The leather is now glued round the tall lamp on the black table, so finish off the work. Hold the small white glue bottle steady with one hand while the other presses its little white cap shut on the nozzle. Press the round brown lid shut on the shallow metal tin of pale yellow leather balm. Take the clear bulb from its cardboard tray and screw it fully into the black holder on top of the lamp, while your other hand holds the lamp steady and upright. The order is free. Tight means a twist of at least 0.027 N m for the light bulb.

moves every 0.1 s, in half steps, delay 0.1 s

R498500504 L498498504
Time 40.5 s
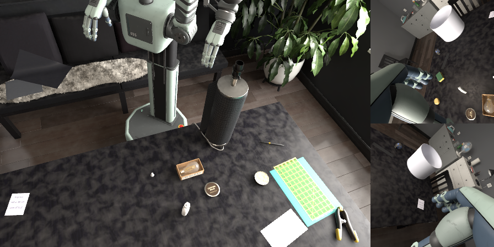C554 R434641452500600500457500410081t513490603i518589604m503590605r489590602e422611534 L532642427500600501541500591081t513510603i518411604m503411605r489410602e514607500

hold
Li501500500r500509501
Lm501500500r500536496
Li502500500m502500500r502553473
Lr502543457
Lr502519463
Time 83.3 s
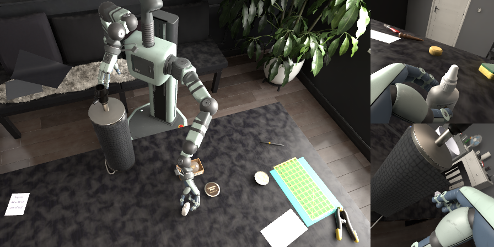C554 R434701452500600500457500410081t513490603i518589604m503590605r489590602e422671534 L522791345463547420409500542039t513486605i519434606m505434605r492466555e545738451

hold
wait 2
Rr500499500
Ri501500500m501500500r500483501
Ri502500500r501456489
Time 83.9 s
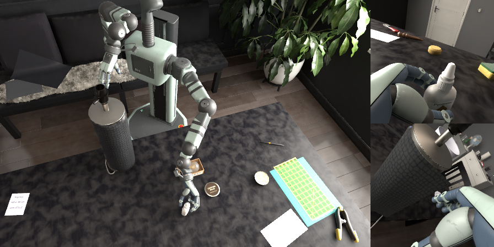C554 R434701452500600500457500410081t513490603i518589604m504590605r489585603e422671534 L522791344463547420409500542041t513487605i519433606m505434605r492466555e544739451

Rm502500500r502448464
Rr502466456
Rr501489467
hold
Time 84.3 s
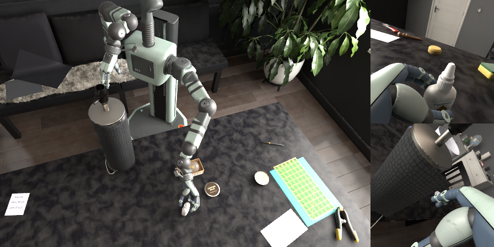C554 R434701452500600500457500410081t513490603i520589604m505590605r491534560e422671534 L522791344463547420409500542041t513487605i519433606m505434605r492466555e544739451

Rr500500495
Rt500502501i500496501m500498500 Lt500498500i500502500m500501500
Rt500505501i500492501m500495500 Lt500494500i500505500m500505500
Rt500508501i500490501m500492500
Rt500510501i500490500m500490500 Lt500495500i500506500m500505500
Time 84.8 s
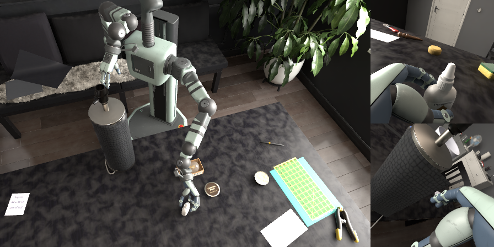C554 R434701452500600500457500410079t513493604i520582605m505586605r491534555e422671534 L522791344463547420409500542035t513484605i519436606m505437605r492466555e544739451

Rt500510500i500490500m500489500 Lt500495500i500506500m500505500
Rt500511500i500489500m500489500 Lt500496500i500506500m500505500
Rt500511500i500489500m500489500 Lt500495500i500506500m500505500
Rt500511500i500489500m500489500 Lt500500499i500502500m500505500
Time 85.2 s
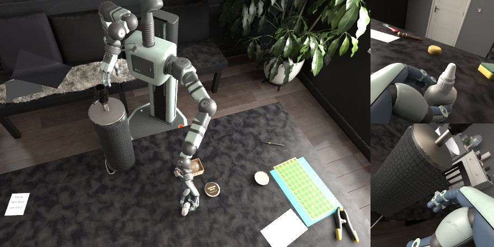C554 R434701452500600500457500410056t513504605i520571606m505574605r491534555e422671534 L522791344463547420409500542025t513480605i519442606m505442605r492466555e544739451

Rt500511500i500495500m500489500 Lt500495499i500503499m500501500
Rt500509500i500495500m500495500 Lt501489497i500505498m500502498r500500498
Rt500503500m500495500 Lt501483496i499506498m500504498
Ri500499500m500499500 Li499507498m500506498r500500497
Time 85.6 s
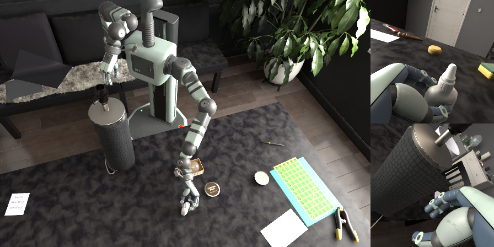C554 R434701452500600500457500410030t513518605i520560606m505562605r491534555e422671534 L522791344463547420409500542022t513479604i520444605m505443605r492466554e544739451

Rt500504499i500497499m500496499 Li499508498
Rt500501500i500499500m500499500 Lr500500498
Rt500503500i500498500m500498500 L498494504r500500498
R504508502500496500500t499500500i500501500m500500501 L498474504
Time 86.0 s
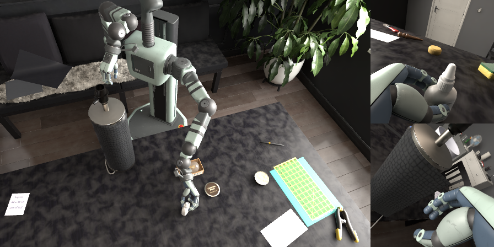C554 R434701452500600500457500410026t513520605i520558605m505559605r491534555e422671534 L522791345463547420409500542022t512478604i520444605m506443605r492466551e544739451

R507516499502490501500t499500500 L496452507500502500500t502486496r500500498
R513522497503486499500t500499500 L486440522502512501500
R517526497503482499500 L475442539503524504500r500499498
R521532495503480499500m500500499 L469456552504532505500
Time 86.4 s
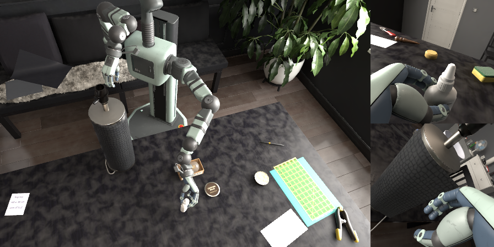C554 R437706451500600502466501406026t512520604i520559605m505559606r491534555e418671533 L519781349455547424413498550022t512478604i520444605m506443605r492466549e551733455

R524538492503478499500 L466474557504534505500
R525542490503476499500 L464484558504536505500m499507497r500499498
R526544489503476499500 L461488559504538505500
R526546489502476501500 L459492562504538505500
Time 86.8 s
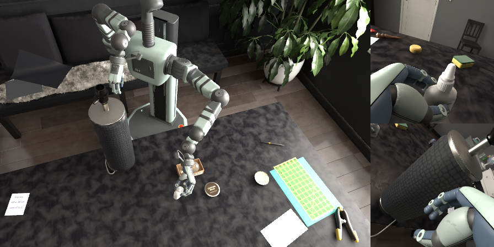C554 R442713449499600504480503402026t512520605i520559605m505559605r491534555e414672530 L512777359439548437427494568022t513478604i520444605m505443605r492465547e559733461

R528546490500476500500 L460494565504536505500
R528546490501474498500 L456494568503536504500
R529550488501474498500 L453496570503538504500
R530552486500476500500 L447500576501538503500
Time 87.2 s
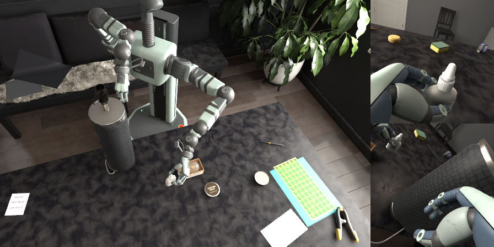C554 R448723446499600505498505400027t513520605i520559605m505559605r491534555e410675525 L502776373423547457447490584022t513478604i520444605m505444605r492464547e567734469

R531552484500476500500 L447502581499538502500
R531554484500474500500 L446504584496538503500
R529554483498474499500 L443506585495538502500
R527556482498476499500 L445506582494536499500
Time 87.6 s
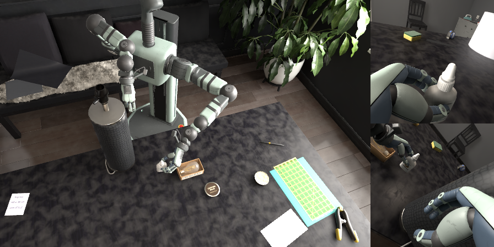C554 R455736442497600504518505402027t513520605i520559605m505559605r491534555e408681517 L489777393413545482475491596022t513478604i520444605m505444605r492464547e573738476

R528556481498476499500 L447506576494536499500
R527556478496476498500 L454506568496538500500
R526558475497476496500 L458506564496538500500
R523558473497476496500 L458504560494536499500
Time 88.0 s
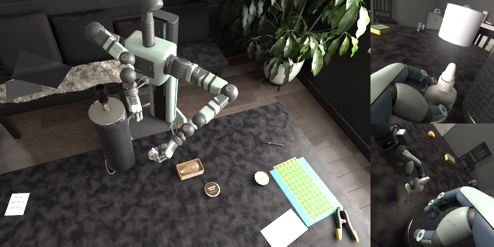C554 R461749436498600503536503407027t513520605i520559605m505559605r491534555e408687510 L479779408411545504502495600022t513478604i520444605m505444605r492464547e574739477

R521556472496476498500 L460508556494536499500
R519550476496478498500 L461512554496538500500
R515544476497480496500 L465516552496536498500
R513538480499484497500 L467524546496532498500
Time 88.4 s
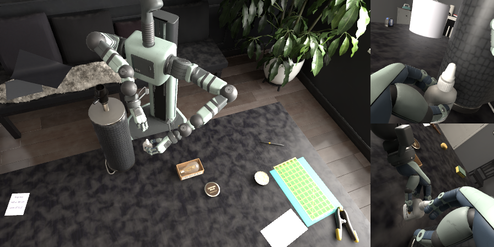C554 R466760430499600501550501414027t513520605i520559605m505559605r491534555e409694503 L471782420415546526528498596022t513478604i520444605m505444605r492464547e572739475

R508530484498486499500 L472530537496528500500
R506522488498490499500e505516489 L483534525498518499500e484506478
R503516490498492499500e503520486 L493530514500510500500
L498520508500504500500
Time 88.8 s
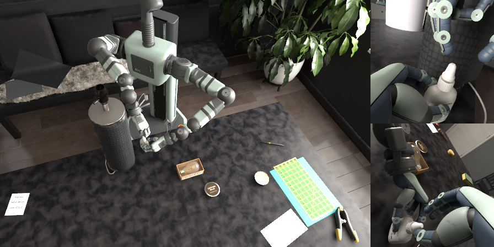C554 R467765427500600500557500418027t513520605i520559605m505559605r491534555e410699500 L468789426420547537542499591022t513478604i520444605m505444605r492464547e569739471

L498506504
hold
hold
hold
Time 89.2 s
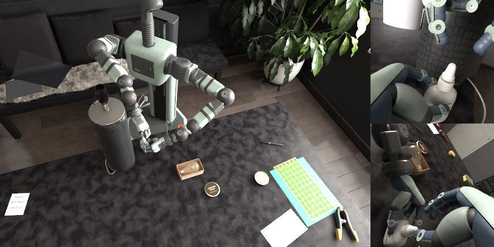C554 R467766426500600500558500418027t513520605i520559605m505559605r491534555e410699500 L468790426420547537542500591022t513478604i520444605m505444605r492464547e568739470

hold
L500498500
R497498505
hold
L499498502
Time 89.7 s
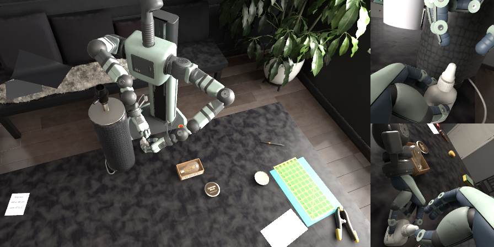C554 R467766427500600500558500418027t513520605i520559605m505559605r491534555e409699500 L468790426420547537542500591022t513478604i520444605m505444605r492464547e568739470

hold
R501498503
L499500502
L499502502
L500506504
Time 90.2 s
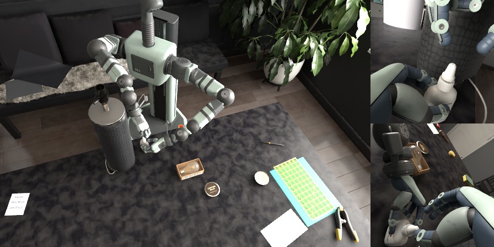C554 R467766427500600500558500418027t513520605i520559605m505559605r491534555e410699500 L468790425420547537542500591022t513478604i520444605m505444605r492464547e568739470

L500506504
L498506504
L499508502m500506498r500499500
L499498502
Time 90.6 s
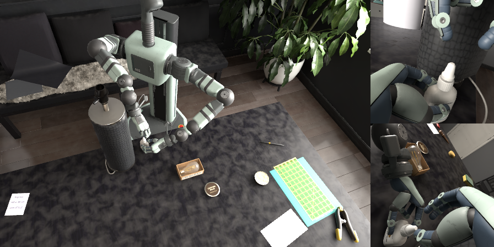C554 R467765427500600500558500418027t513520605i520559605m505559605r491534555e410699500 L468791426420547537542500591022t514478604i520444605m505444605r492464547e568740470

hold
hold
hold
hold
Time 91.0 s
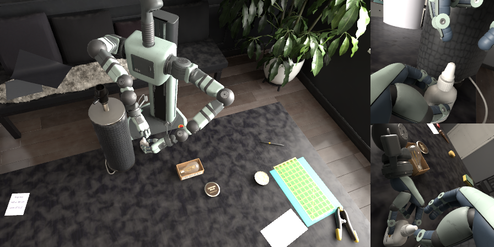C554 R467766427500600500558500418027t513520605i520559605m505559605r491534555e410699500 L468791426420547537542500591022t513478604i520444605m505444605r492463547e568740470

hold
R497514501t500502500i500499500m500499500
R496530500i501500500m500500501
R496540500t500506499i500498500m500498500r500500499
R496540500t500501500i500499500m500499500r501500500
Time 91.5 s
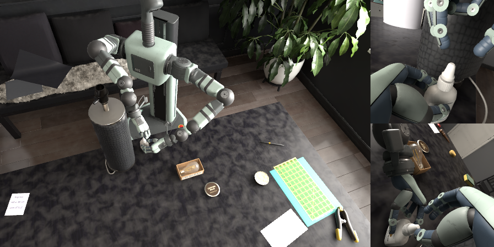C554 R467770426500600500558500418025t513521604i520559605m505558605r491534555e409702498 L468791426420547537542500591022t513478604i520444605m505444605r492463547e568740470

R497534501i499500500r500500501
R499524502t500505499i500498500m500497499r500500499
R498514504t500500501i500499500m500499500r499500500
Rt500501500
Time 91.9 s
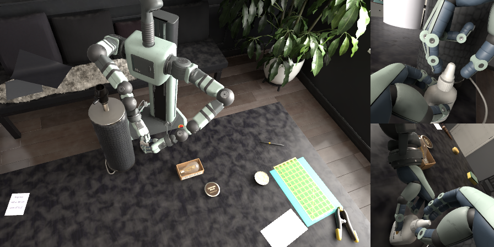C554 R466776426500600500558500418021t513523604i519557605m505557605r492534555e409704497 L468791426420547537542500591022t513478604i520444605m505444605r492463547e568740470

Rt500498500i500499500r500500501
Rt500499500
Rt500501500m500499500
Rt500504500i500496500m500495500
Rt500505500i500496500
Rt500504500i500496500m500495500
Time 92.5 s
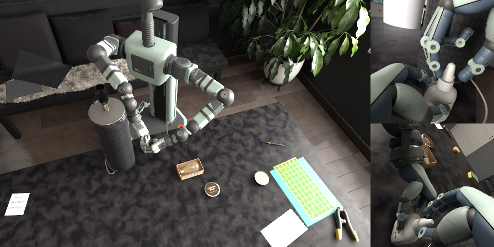C554 R466777426500600500558500418015t513526604i520554605m505553605r491534556e409704497 L468791426420547537542500591022t513478604i520444605m505444605r492463547e568740470

Rt500504500i500495500m500501500
Rt500504500m500501500
Rt500499500i500495500
Ri500495500
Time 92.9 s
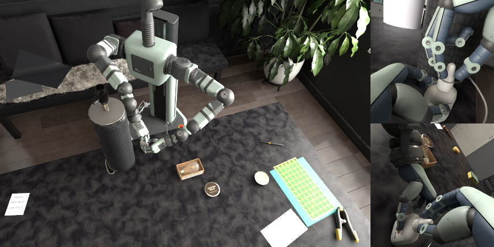C554 R466777426500600500558500418009t513529605i520549605m505554606r491534556e409704497 L468791426420547537542500591022t513478604i520444605m505444605r492463547e568740470

Ri500494500
Rt500502500i500497500m500499500
Rt501512497i499496498m500494498r500500499 Lt500486496
Rt502521493i498492496m499489496r500500497
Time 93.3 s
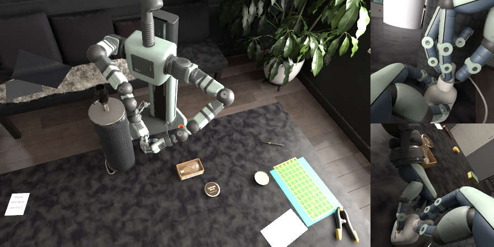C554 R466777426500600500558500418007t513529605i520544606m505553606r491534556e409704497 L468791426420547537542500591022t513478604i520444605m505444605r492463547e568740470

Rt502520492i498492496m499489495
Rt501517493i498494497r500500498
Rm500487495r500500498
Rr500500498
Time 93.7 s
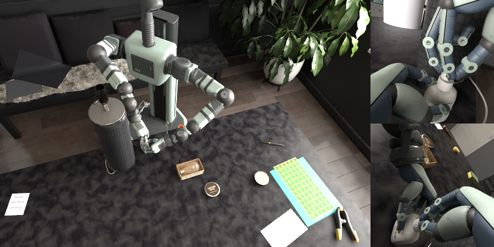C554 R466777426500600500558500418001t514534604i519541604m504553606r491534553e409704497 L468791426420547537542500591022t513478604i520444605m505444605r492463547e568740470

Ri499495498r500500498
hold
R499504502t500515494m500487494r500500498
R499508502
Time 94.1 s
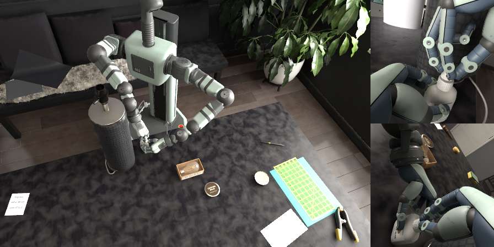C554 R466777426500600500558500418001t514533604i519540604m505553606r491534551e409704497 L468791426420547537542500591022t513478604i520444605m505443605r492463547e568740470

R499512502t500517493r500501498
R498516504t500520491i498494497m500486493r500501498
R498520504t500522489i498493496m500485492
R498524504t501524488i498492496m500484492r500501499
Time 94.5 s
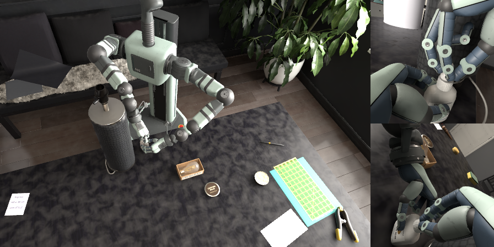C554 R467777426500600499558499418000t513533604i518539603m505553605r491535548e409705497 L468791426420547537542500591022t513478604i520444605m505443605r492463547e568740470

R496526503r500501499
R498530504t502524488m499485494r500501499
R498534504
R496536503 Li499510498
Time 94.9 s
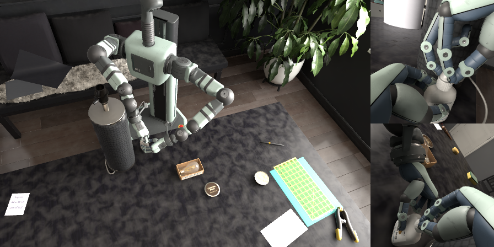C554 R467778426500600498557498418000t514533604i518537602m504553605r491536547e409706496 L468791426420547537542500591022t513477604i520443606m505443605r492463547e568740469

R497500501502500501500 L500500500
hold
hold
hold
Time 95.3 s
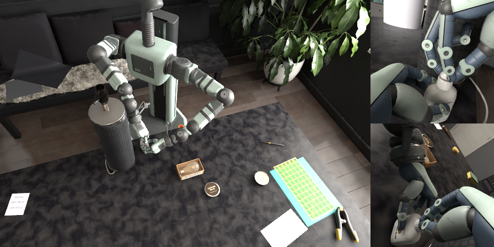C554 R467778426500600499557499418000t514534603i518538603m503553605r491536547e409705497 L468791425420547537542500591022t514477604i520443606m505443605r492463547e568740469

hold
L499500502
R498506504502500501500
R498510504
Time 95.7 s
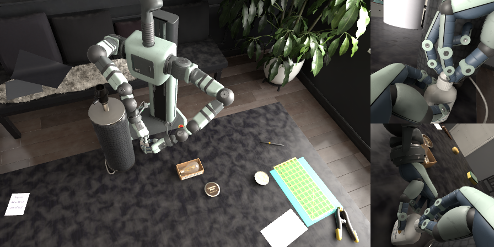C554 R466778426500600499557499418000t515534603i518538603m503553605r491536547e409705497 L468791425420547537542500591022t513477604i520444606m505443605r492463547e568740469

R498516504m501484492
R498520504
R498524504
R498528504
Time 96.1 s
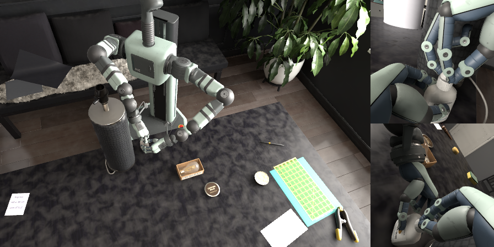C554 R467778426500600498557498418000t516534603i518538603m504552604r491536547e409705496 L468791426420547537542500591021t513477604i520444606m505443605r492463547e568740469

R498532504m501486495
R496536503
R496540503
R496546503
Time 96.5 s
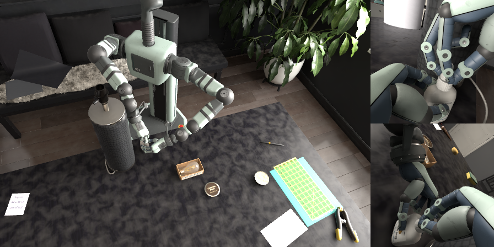C554 R467778426501600498557498418000t516534603i518538603m504553605r491536547e409706496 L468791426420547537542500591021t513477604i520444606m505443605r492463547e568739469

R496550503
R499502497500500500500 L499502497
hold
hold
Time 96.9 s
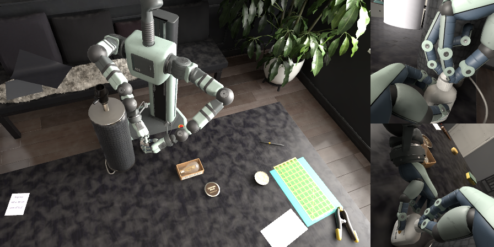C554 R467778425501600497557497418000t515534603i518538603m505553605r491536547e409705497 L468791425420547537542500591021t514478604i520444606m505443605r492463547e568740469

Rm500484493
Lt498487497i498510497m500506498
hold
R499500502500500500500
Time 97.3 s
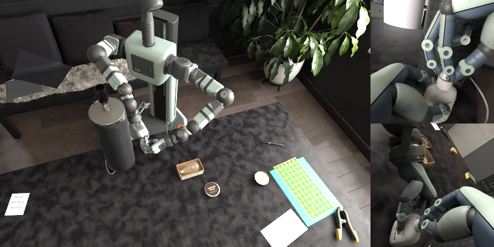C554 R467778425501600497557497418000t515534603i518538603m506553606r491536547e409705497 L468791425420547537542500591022t513478604i520444606m505443605r492463547e568740469

hold
Rt502524488
hold
R499498502
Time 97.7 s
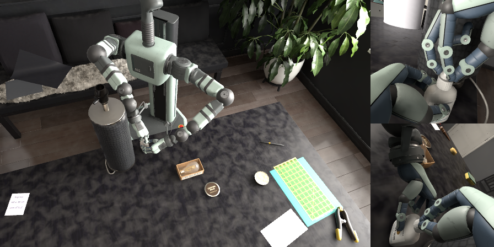C554 R467777425501600497557497418000t515533604i518537603m507553606r491536547e409705497 L468791425420547537542500591022t513478604i519444606m505443605r492463547e568740469

hold
Rt503524487m498483492
Rt503523487i499495497
hold
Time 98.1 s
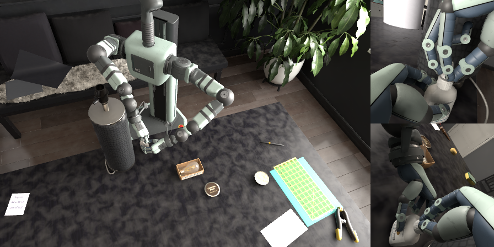C554 R467777425501600497557497418000t515534603i519540603m508552605r491536547e409705497 L468791425420547537542500591022t513478604i519444606m505443605r492463547e568740469

Rt502519490i499495497m497487494
R499502502t500507497i499499499m498495498
R500506504t498497500i500502501m501500500
R500506504502500501500t498496500i500503501m501501500
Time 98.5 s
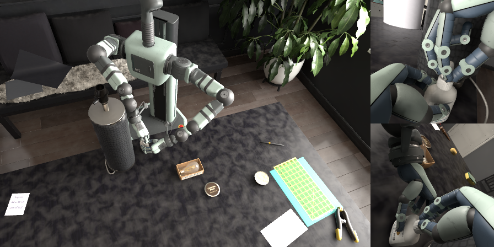C554 R467778425501600497557497418001t516533603i520541603m507552605r491536547e409705497 L468791425420547537542500591022t513478604i519444606m505443605r492463547e568740469

Rm501501500
Rt499498500i500502500m500501500
Rt499498500i500502500m500502500
Rt499494501i501508501m500506500r500499502
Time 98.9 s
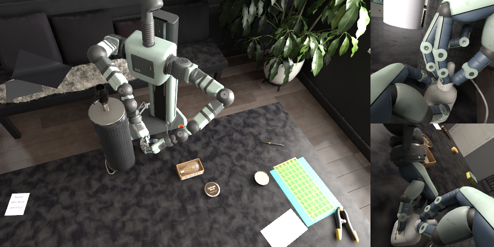C554 R467778425500600498557498418007t515529603i520544604m508554605r491536547e409705497 L468791425420547537542500591022t513478605i519444606m505444605r492463547e568740469

R499500502t498490502i500515501m499508500r500499504
Rt498493501i499515501m498505500r500499504
Ri499507500m498501499r500499505
Rm498498500r500499504
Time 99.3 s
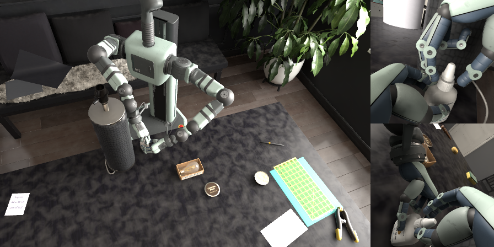C554 R467778425500600498557498418026t513521604i520558605m507561605r491535551e409705497 L468791425420547537542500591022t513478605i519444606m505444605r492463547e568740469

Ri500499500m499497500r500499504
Ri500499500
R499496502
hold
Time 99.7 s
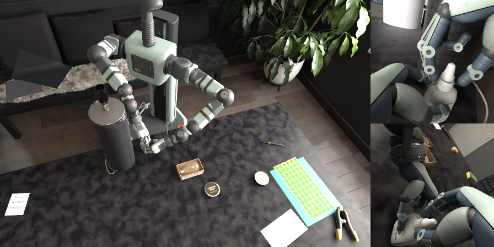C554 R467778425500600498557498418025t513521604i520558605m505558605r492534555e409705497 L468791425420547537542500591022t513478605i519444606m505444605r492463547e568740469

R498498504
hold
hold
hold
R496494503t500502500i500498500m500498500
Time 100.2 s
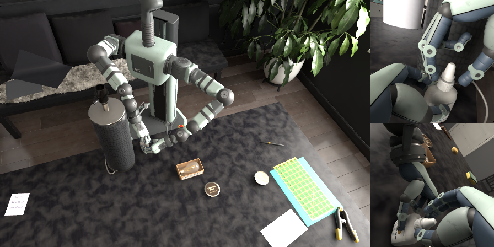C554 R467778425500600498557498418024t513521604i520558605m505558605r492534555e409705497 L468791425420547537542500591022t513478605i519444606m505444605r492463547e568740469

R496490503t500505499m500497499
R497488501t502518495i499492498m500491497r500500498
R497490501t500501500i500499500m500500501r500500501
Rt501508498i500495499m500496499r500500499
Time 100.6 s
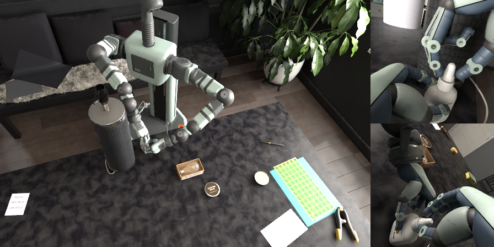C554 R466777425500600498557498418010t514530602i519553604m505552604r492534554e409704497 L468791425420547537542500591022t513478605i519444606m505444605r492463547e568740469

R499496502t499492502i501503501m500503501r500500501
Rt499494502
Rt499492502
Rt500500501i500499500m500499500
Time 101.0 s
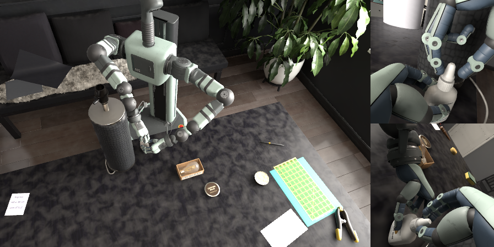C554 R466776425500600498557498418020t513523605i520555605m505556605r492534555e409704497 L468791425420547537542500591022t513478605i519444606m505444605r492463547e568740469

Rt500506500i500496500m500495500
Ri500496500
Rt500507499i500496500m500495500
Rt500505500i500496500m500495500
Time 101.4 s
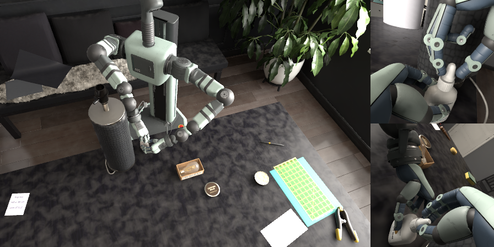C554 R466776425500600498557498418010t513528605i520551605m505551606r492534555e409704497 L468791425420547537542500591022t513478605i519444606m505444605r492463547e568740469

Rt499500500i500496500m500500499
Ri500495500m500500499
Rt500500499i500495500
Rt501511497i499497499m500495499
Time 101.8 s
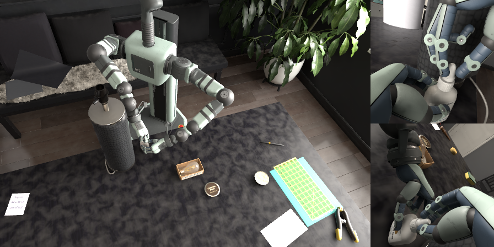C554 R466776425500600498557498418009t512527605i521547606m505551605r492534555e409704497 L468791425420547537542500591022t513478605i519444606m505444605r492463547e568740469

Rt503526489i497491495m499488495r500500498
Rt505532485i497488494m499485493
Rt505529486i497487494r500500497
Ri497487494m499484492
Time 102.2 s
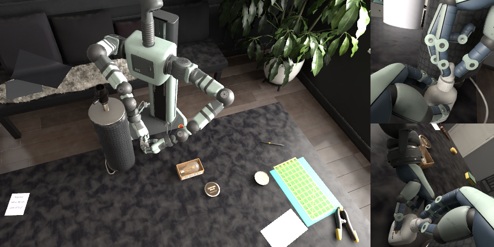C554 R466776425500600498557498418004t512532604i521547605m506551606r492534553e409704497 L468791425420547537542500591022t513478605i519444606m505444605r492463547e568740469

Rt505531483i496485493m498482490r500500498
Rt506534480i496483491m498480488r500500498
Rt507538474i496480489m498477486r500500498
R499506502t508540472i496479488m498476485r500500498
